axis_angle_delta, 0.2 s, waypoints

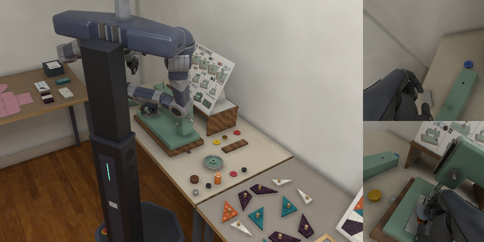R 347 119 846, 10 18 -98, 86 -51 -1, 10, tips 18 30 107, 17 65 108, 7 43 74, -10 40 66, -21 39 60. L 502 302 991, 0 0 -100, -94 -34 0, 12, tips 17 -28 106, 18 -66 108, 6 -44 74, -10 -40 66, -22 -39 59. Base. Camera -1010 -775 1879, 74 37 -56, 46 -89 1

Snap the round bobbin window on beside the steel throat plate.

right position: 0.2 0.2 -0.2; rotation: 0.32 -0.92 -0.23 0.1; gripper: 1.0; thumb: 0.0 0.0 0.0; index: 0.0 0.0 0.0; middle: 0.0 0.0 -0.1; ring: 0.0 0.1 0.0; little: 0.0 0.0 0.0
left position: 0.0 0.0 0.0; rotation: 0.32 -0.95 -0.02 0.1; gripper: 1.2; thumb: 0.0 0.0 0.0; index: 0.0 0.0 0.0; middle: 0.0 0.0 0.0; ring: 0.0 0.0 0.0; little: 0.0 0.0 0.0
base: 0.0 0.0 0.0
